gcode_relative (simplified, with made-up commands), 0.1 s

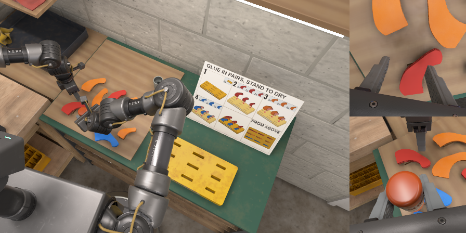R 432 141 158, 33 69 -65, 90 -43 -1, 39. L 553 267 76, 0 0 -100, -66 -75 0, 58. Base. Camera 75 -356 1116, 43 12 -90, 29 -96 1

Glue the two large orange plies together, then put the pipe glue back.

T1 G91 G1 X0.0 Y0.0 Z0.0 A0.0 B0.0 C0.0 S28.9
T2 G91 G1 X22.1 Y-4.8 Z0.8 A0.0 B0.1 C1.7 S58.4
